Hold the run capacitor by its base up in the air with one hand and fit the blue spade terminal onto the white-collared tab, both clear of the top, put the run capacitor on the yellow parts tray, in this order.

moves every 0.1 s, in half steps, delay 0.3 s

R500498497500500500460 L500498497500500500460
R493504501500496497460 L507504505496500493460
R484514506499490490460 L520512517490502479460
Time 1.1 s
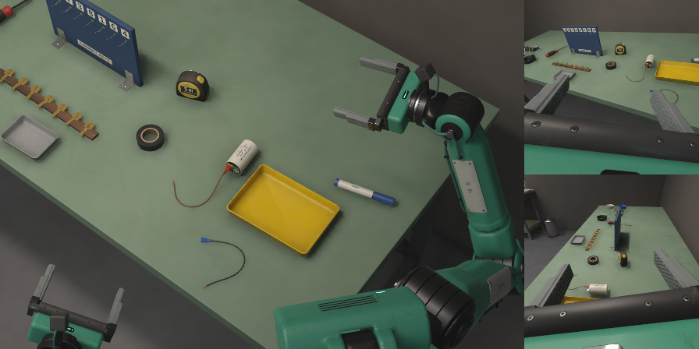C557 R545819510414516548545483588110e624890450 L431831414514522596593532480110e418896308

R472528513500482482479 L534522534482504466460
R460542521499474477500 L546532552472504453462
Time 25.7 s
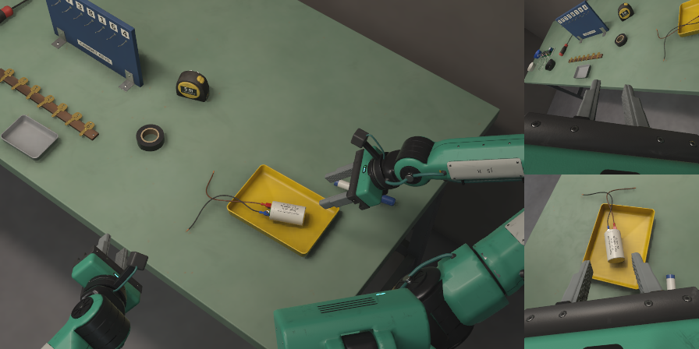C557 R537864481429569516522500598053e653785441 L440832431494546589564570469030e388821308

hold
hold
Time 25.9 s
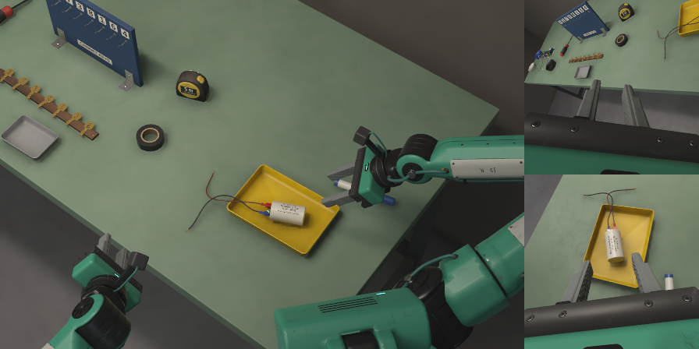C557 R537863481430569516521499598053e653786441 L440833431494546589564570469030e388821308

hold
hold
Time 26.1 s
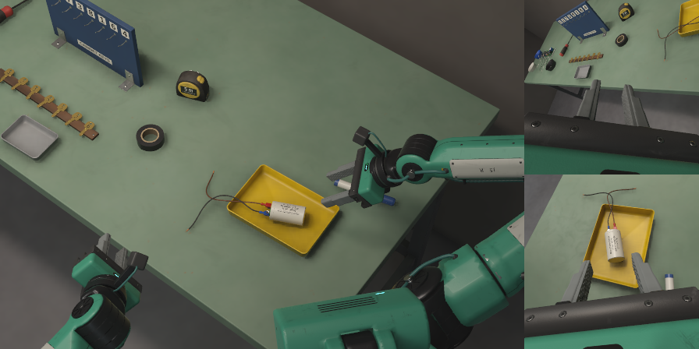C557 R537863481430569516521500598053e653786441 L440833431494546589565570469030e388821309

hold
hold
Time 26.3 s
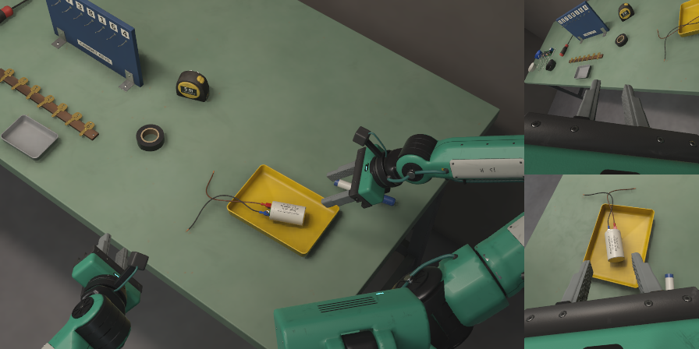C557 R537863481430569516521500598053e653786441 L440833431494546589564570469030e388821309

hold
hold
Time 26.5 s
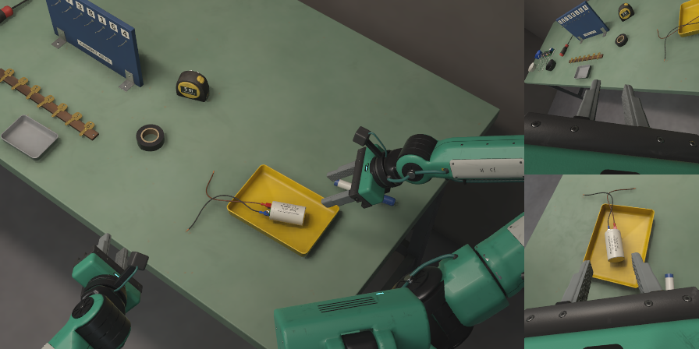C557 R537863481430569516521500598053e653786441 L440833431494546589564570469030e388821309

hold
hold
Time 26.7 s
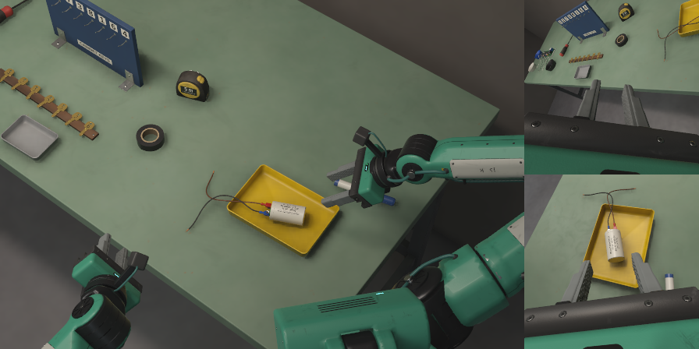C557 R537863481430569516521500598053e653786441 L440833431494546589564570469030e388821309

done
